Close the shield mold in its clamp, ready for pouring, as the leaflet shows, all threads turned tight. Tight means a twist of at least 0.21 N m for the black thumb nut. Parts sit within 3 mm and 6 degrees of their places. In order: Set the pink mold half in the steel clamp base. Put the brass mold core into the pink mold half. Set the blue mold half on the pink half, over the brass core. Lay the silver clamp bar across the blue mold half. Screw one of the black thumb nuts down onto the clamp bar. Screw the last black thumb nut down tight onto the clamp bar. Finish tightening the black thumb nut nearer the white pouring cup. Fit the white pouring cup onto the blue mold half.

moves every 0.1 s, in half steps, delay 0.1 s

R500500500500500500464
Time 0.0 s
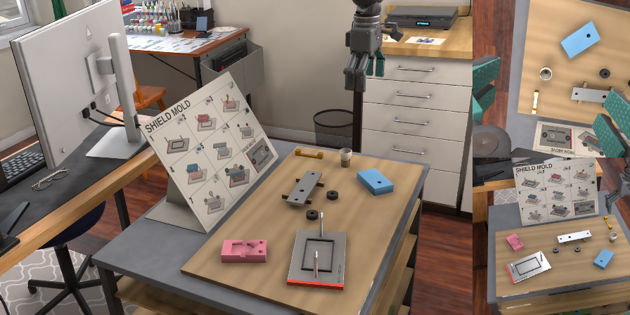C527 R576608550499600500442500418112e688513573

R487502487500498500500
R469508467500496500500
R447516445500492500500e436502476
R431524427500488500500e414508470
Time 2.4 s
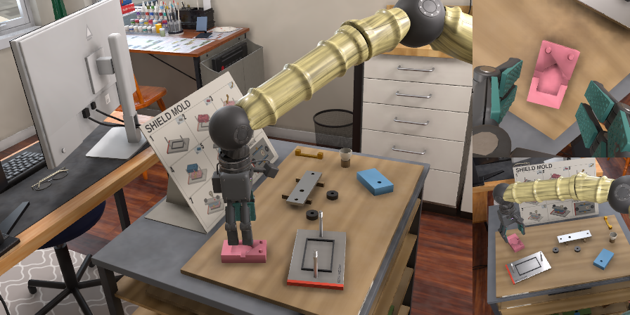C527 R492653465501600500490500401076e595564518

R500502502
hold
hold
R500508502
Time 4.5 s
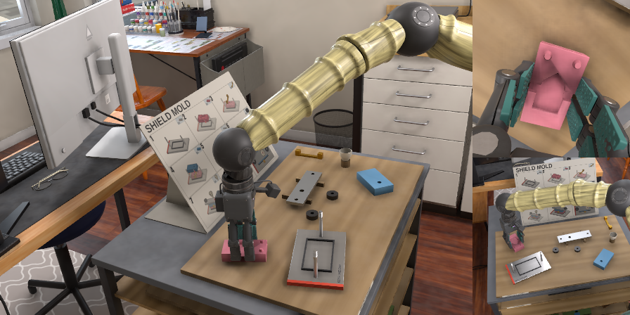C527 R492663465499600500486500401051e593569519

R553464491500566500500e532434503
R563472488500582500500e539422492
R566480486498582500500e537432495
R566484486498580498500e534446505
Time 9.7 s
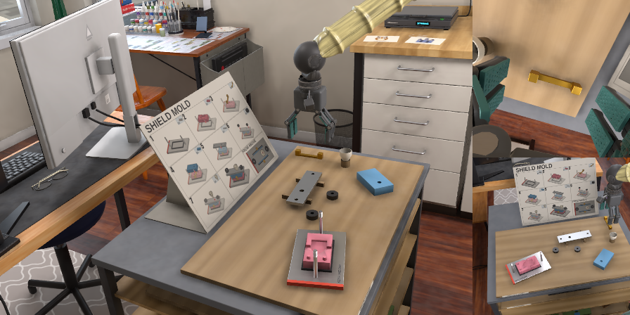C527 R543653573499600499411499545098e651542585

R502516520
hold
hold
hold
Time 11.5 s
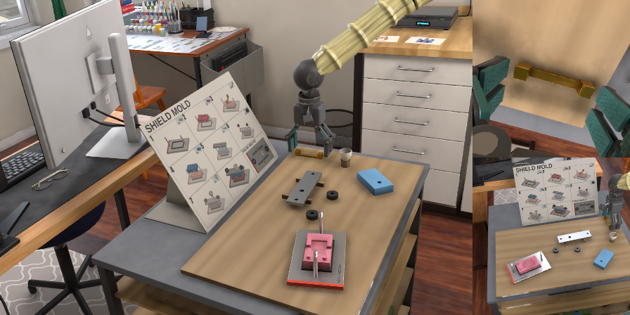C527 R544667579500600500411500546098e647549589

hold
hold
R500496496
R499476488
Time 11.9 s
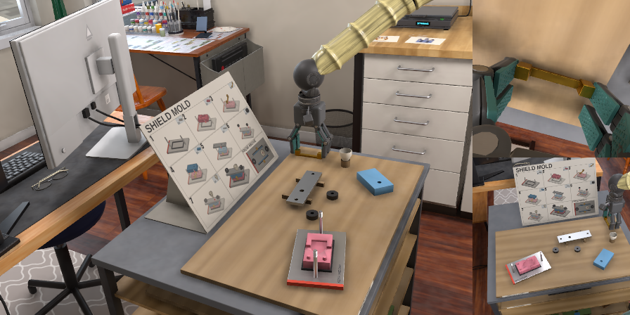C527 R544667579500600500411500546083e647549589

R497452472500498500495e509476487
R494438437500496500500e504466474
R491442405500494500500e494460461
R489448386500492500500e485458450
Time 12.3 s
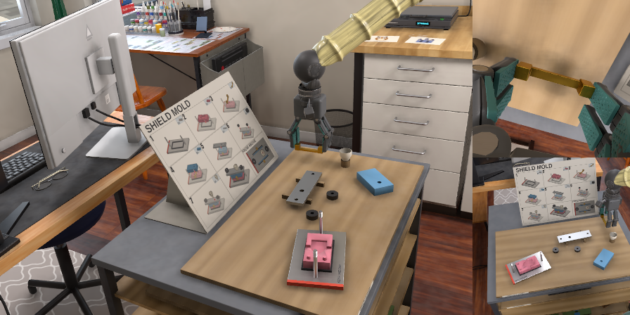C527 R543657569499600500410499544083e648544585

R489454380500492500500e481464448
R489460378500494500500e477468446
R490466374498494500500e473472445
R488470374498492500500e471476443
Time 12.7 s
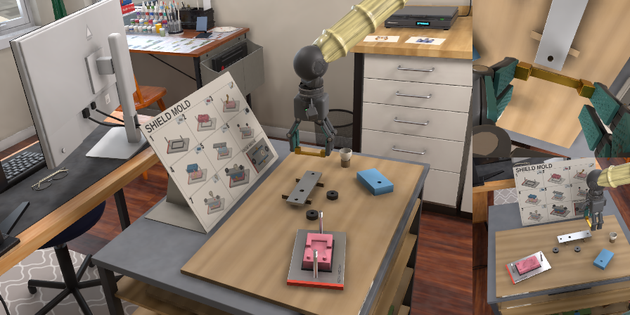C527 R540648544499600501408499539083e644535574

R490474374498492500500e470480439
R488478374498494500500e468484437
R488478372500494500500e466486437
R488484374500492500500e464490434
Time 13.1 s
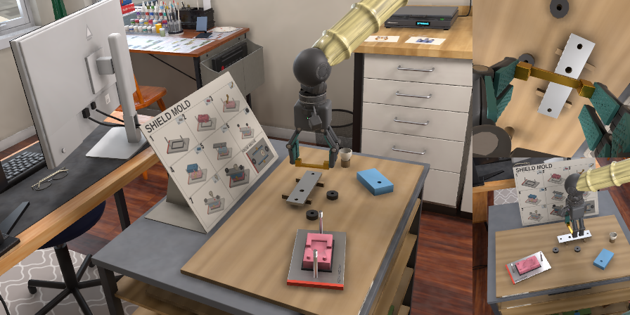C527 R538642516499600500406499534083e637530560

R488490374498492500500e462494432
R488498372498494500500e460498430
R488504372500494500500e459502428
R489514376500492500500e457508426
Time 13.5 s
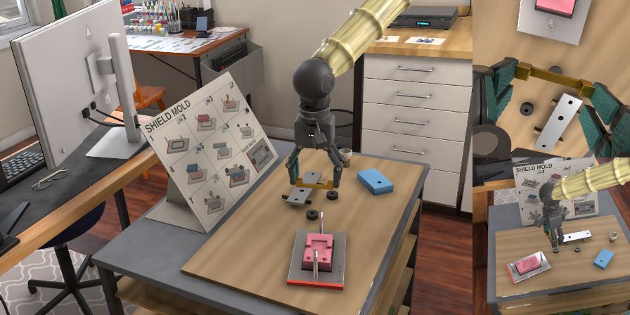C527 R535641488500600501404500529083e629529544

R489526380498492500500e457516426
R491542399498494502500e458522436
R493552425498494502500e460526452
R496552457e469526471
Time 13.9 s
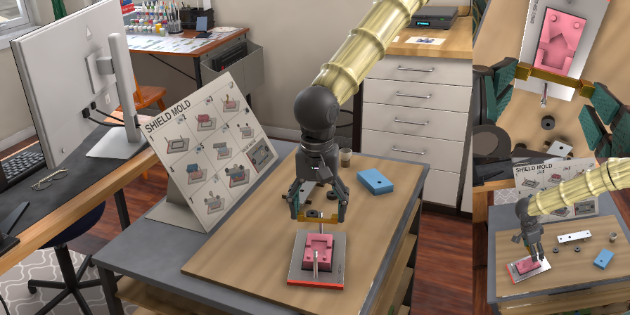C527 R533648464500600501403500524083e619532528

R498544482e479522486
R500526496
R500506500500498500500
hold
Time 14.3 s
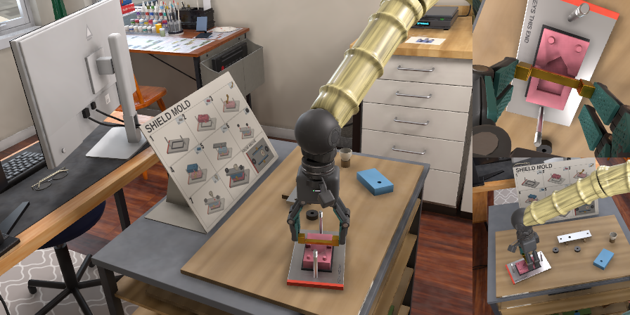C527 R532655460500600500403500523083e614536523

R500498500500500500500
hold
R500500500e495510516
Re491520531
Re489526535
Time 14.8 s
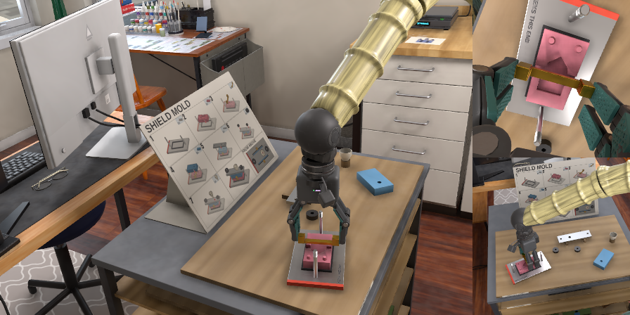C527 R532655460500600500403500523083e613537525

R500500500502500500500e490524525
R500504500512500497500e489510487
R500508500521500494500
R500512498518500496500
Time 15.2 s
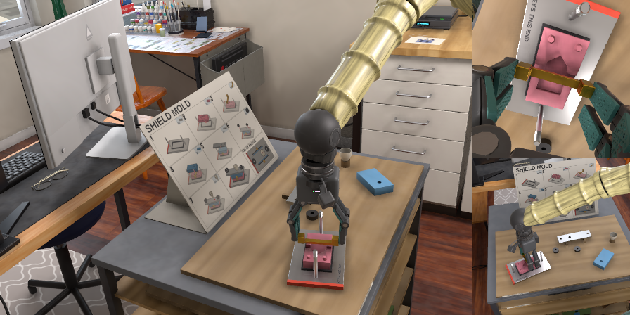C527 R532656460501600503403500523083e611541528

R500512496512500497500
R500506498506500499500
R498502496
R500504498494500501500
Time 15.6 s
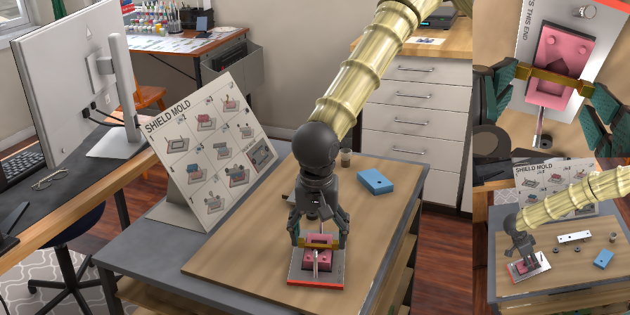C527 R532658460503599513403500523083e609541520

R502506502486500505500
R502508504480500504500
R502508502482500504500e506504539
hold
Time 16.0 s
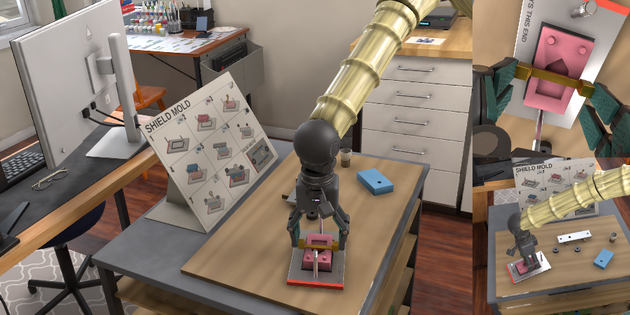C527 R532659460501600505403500523083e610542526

R500500500
hold
hold
R500498500500500500515
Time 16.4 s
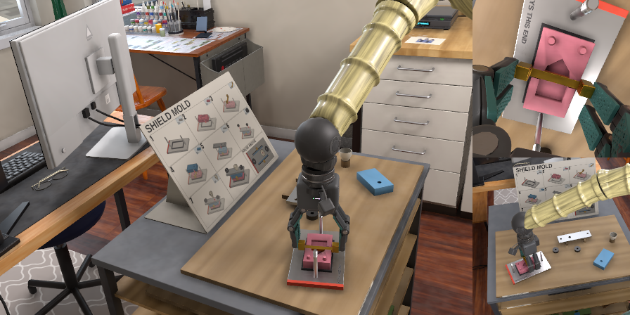C527 R532660460500600501403500523083e610542528

hold
hold
R502494502
R505474507500498500500
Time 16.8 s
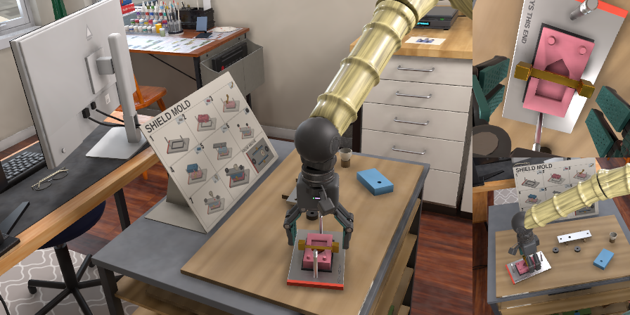C527 R532660460500600500403500523098e611542528

R512456517500494500500
R534450549500488500500e541470556
R553454579500484500500e558468586
R565466599498482500500e569470597
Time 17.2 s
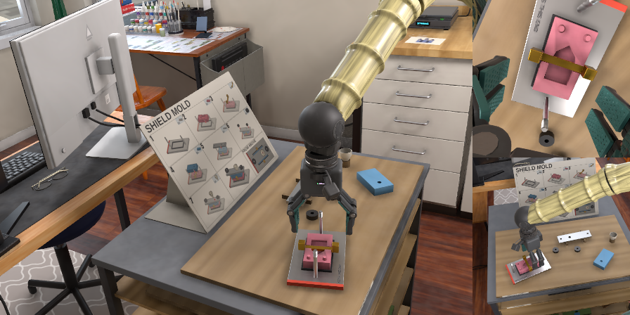C527 R536652465500600501402500518098e616537534

R570480605500480498500e573478599
R572490605500478498500e573486597
R572496605500478498500e575492595
R572502607500480498500e578498594
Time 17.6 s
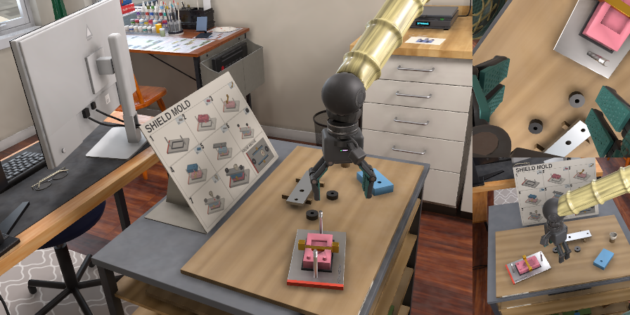C527 R550647487499600500400499503098e632532555

R572506607500480498500e578504592
R570512605502480500500e580510590
R569518603502480500500e579516584
R562522592500482498500e570520571
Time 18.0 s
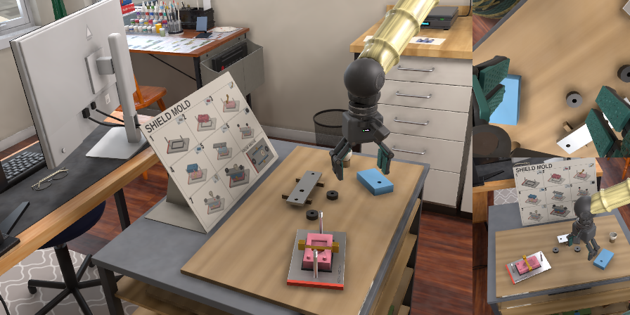C527 R566648510499600500401499488098e650532575

R551526577500484498500e559520558
R537530554502488498500e536518540
R523528532502492498500e516516524
R509518513
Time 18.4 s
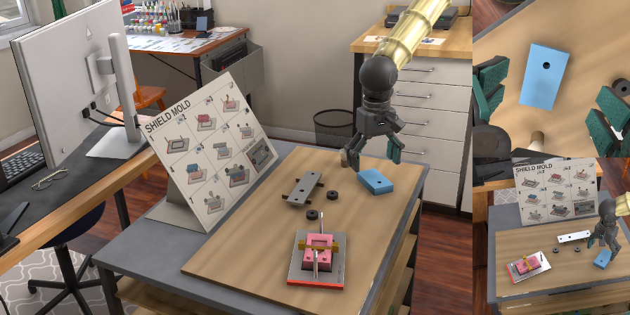C527 R577653527499600500403499476098e663537588

R502508504
hold
hold
R500514500500500500475
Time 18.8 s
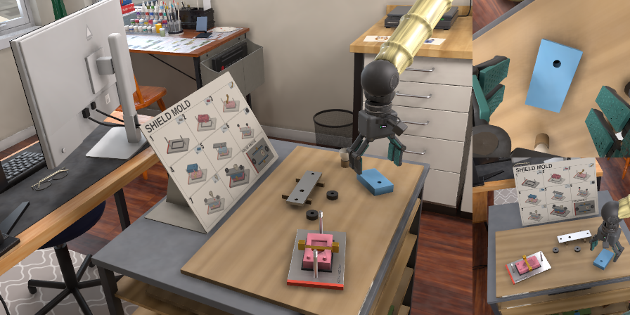C527 R579656528499600500403499474098e663538590

R500530498
R500534498
R500526500e486510501
R500516500e492510503
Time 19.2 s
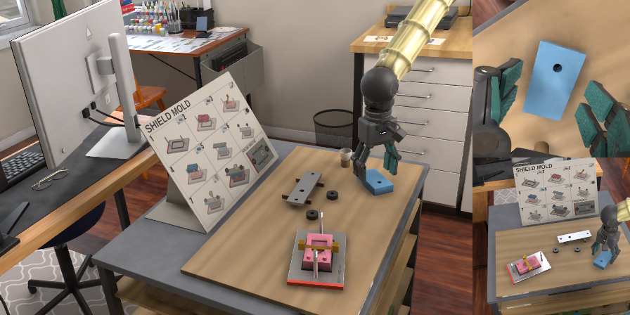C527 R579661528500600500403500474073e660539589

R500510500e496506502
Re498502500
hold
hold
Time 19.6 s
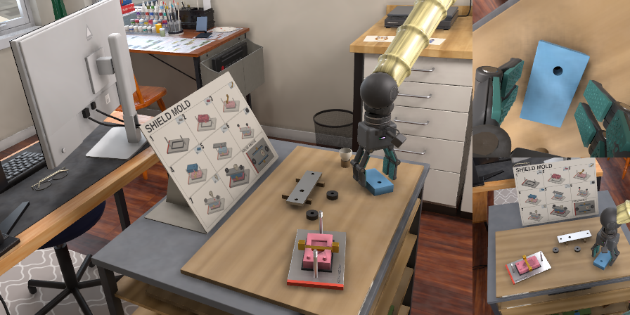C527 R579663528499600500403499474073e659540590

hold
R500500500500500500478
hold
hold
hold
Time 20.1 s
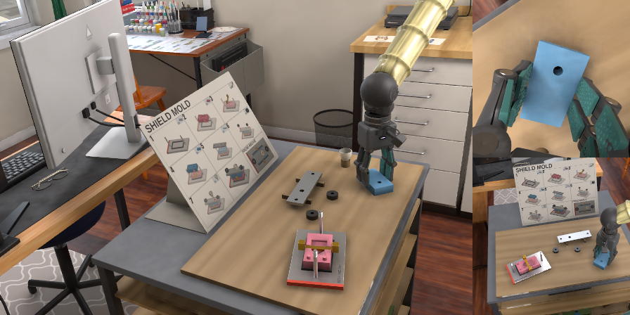C527 R579663528499600500403499474053e659540590

R498490496500496500500
R495470491500490500500
R484452474500470500500e500496498
R468442451500440500500e480508496
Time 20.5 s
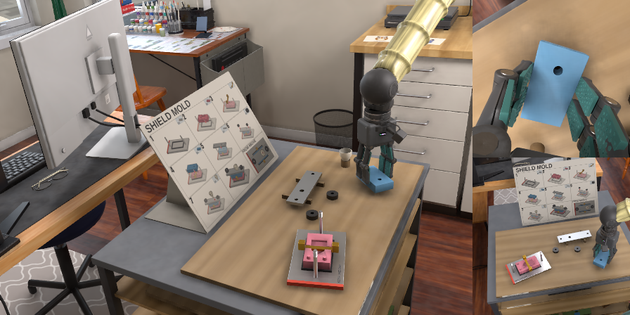C527 R578659527499600500405499468053e660540589

R454444431500418500500e457516488
R446450417500406500500e440522478
R440456408500404500500e428528471
R439464406500404500500e421534466
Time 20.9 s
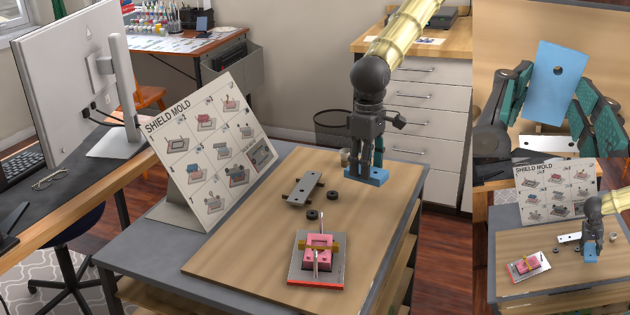C527 R568647512499600500442500419053e652542587

R439470406500402502500e419536462
R439472404500402502500e418538458
R439476404498404500500e418540452
R437480404498402500500e419542444
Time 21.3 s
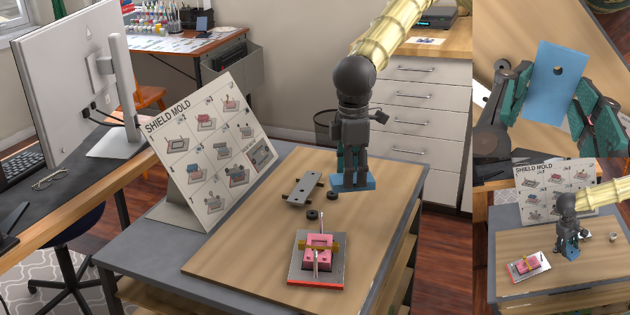C527 R554641491499600500512500401053e634550578

R437484404500402502500e419544440
R437486402500404502500e420546434
R439494404500406502500e424548431
R440504408500408502500e430552429
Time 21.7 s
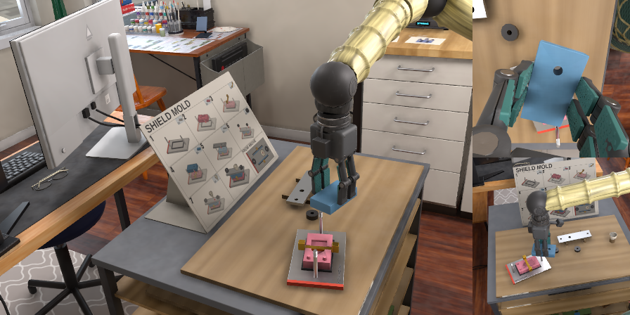C527 R540637470500600499575500434053e616559565

R453520427500426502500
R472540455500454502500
R488550481500478502500e477534486
R494550495498492502500
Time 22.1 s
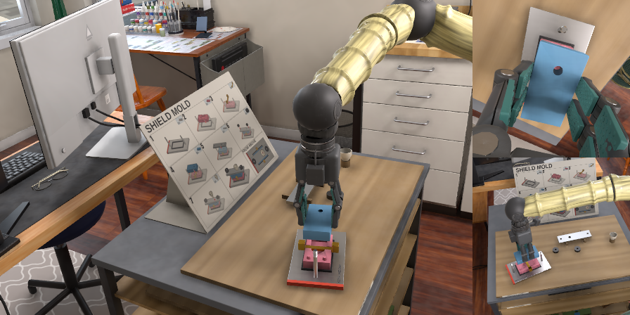C527 R532643456500600500597500475053e604569552

R500536500
R502516500500500500500
hold
hold
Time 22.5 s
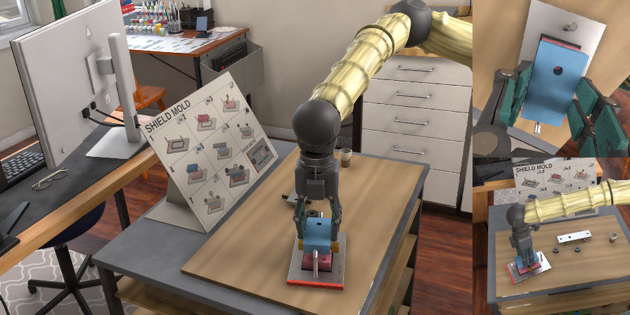C527 R531650456500600499597500477053e602573552

hold
R500508500
R500518500
R500520500
R500514500
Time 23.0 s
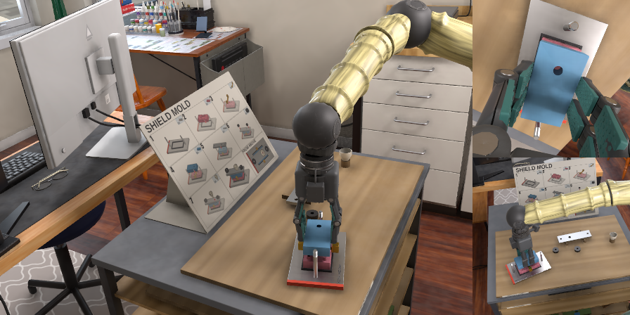C527 R531652456500600499597500477053e601574552

R502510500
R502510500e498510502
R500508500e498510502
R500508500e496510500
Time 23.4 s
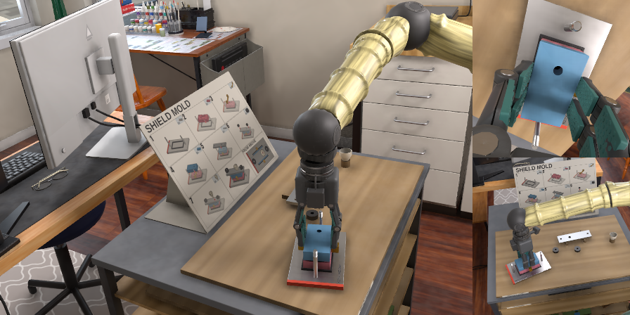C527 R531654456500600499597500477053e601576552

Re498504500
hold
hold
R500504500500502500515
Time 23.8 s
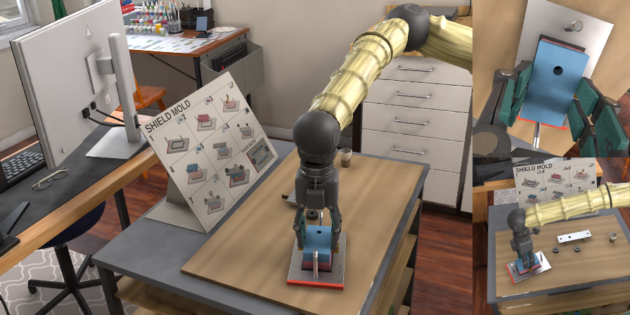C527 R531655456500600499597500477053e601576552

R500502500
hold
R500494500
R501474508
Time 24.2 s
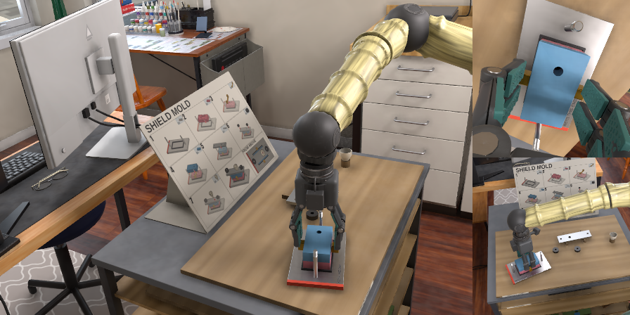C527 R531655456500600499597500476068e601576552

R502456526500502500500
R502452564500506500500e532480547
R503460601500510500500e543490572
R501474623500510500500e553492581
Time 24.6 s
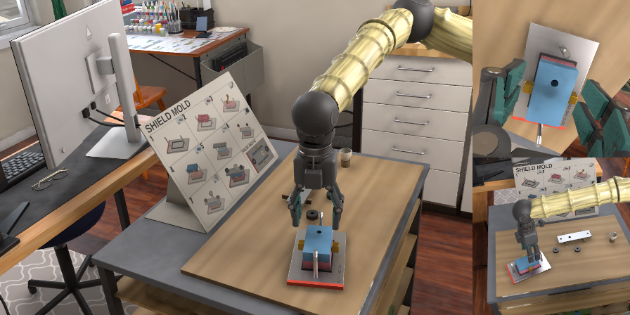C527 R531647466500600499596500473068e605572557

R502484629500510500500e555496581
R502496629500510498500e555504579
R502506629500512498500e553510573
R502514627502512500500e554514569
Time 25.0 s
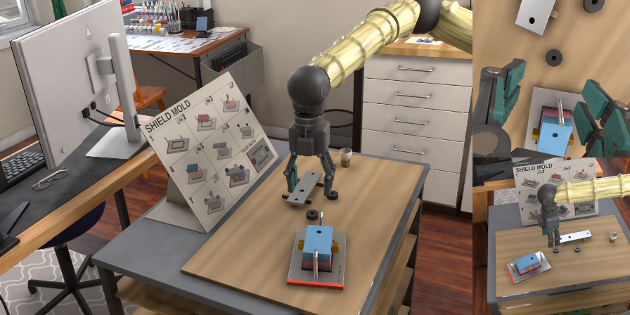C527 R532644494500600499594500466068e617572575

R503520623502510500500e552516565
R502532609500508500500e543520554
R500540588500508500500e532522541
R501542556502506500500e518522526
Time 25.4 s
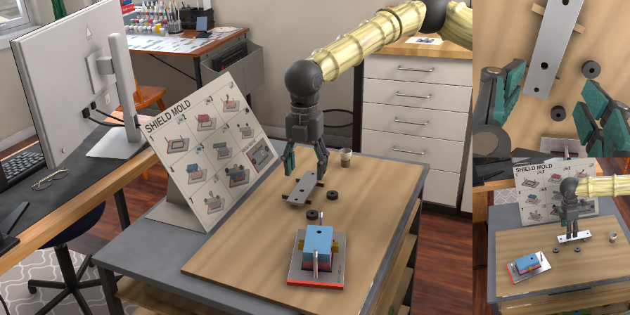C527 R533650519499600499591500459068e628576589

R501536530502504500500e507520515
R501520510
hold
hold
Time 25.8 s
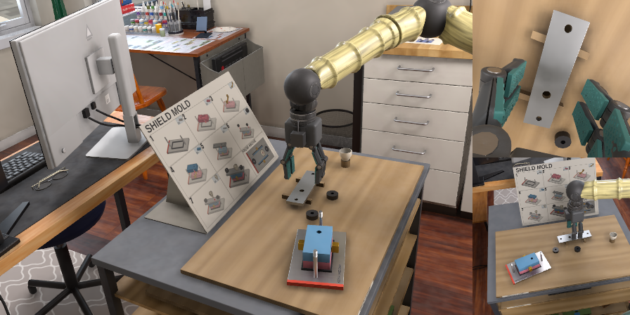C527 R533656525500600499590500457068e631580594

hold
R500516500500500500496
R500530500
R500534498
R500526498
